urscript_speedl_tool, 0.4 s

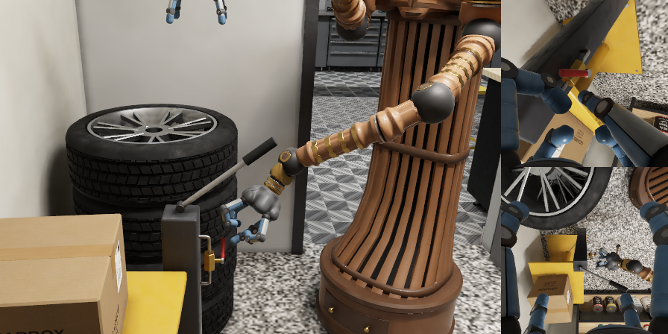R -163 132 1620, 0 100 0, 72 0 -69, 195, tips 0 -110 179, 109 0 179, 0 109 179, -109 0 179. L -32 730 1270, -58 77 -28, 69 64 33, 14, tips 0 0 179, 34 0 132, 0 -34 132, -35 0 132. Camera 1436, 1 37 93, 100 -2 0

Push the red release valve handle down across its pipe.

speedl(in_tool([0.000, 0.000, 0.000, 0.00, 0.00, 0.00]), a=5) # right
rq_move(0) # right
set_thumb([0.000, 0.000, 0.000]) # right
set_index([0.000, 0.000, 0.000]) # right
set_middle([0.000, 0.000, 0.000]) # right
set_ring([0.000, 0.000, 0.000]) # right
speedl(in_tool([0.011, -0.013, 0.008, 0.00, 0.00, 0.00]), a=5) # left
rq_move(236) # left
set_thumb([0.000, 0.000, 0.000]) # left
set_index([0.000, 0.000, 0.000]) # left
set_middle([0.000, 0.000, 0.000]) # left
set_ring([0.000, 0.000, 0.000]) # left
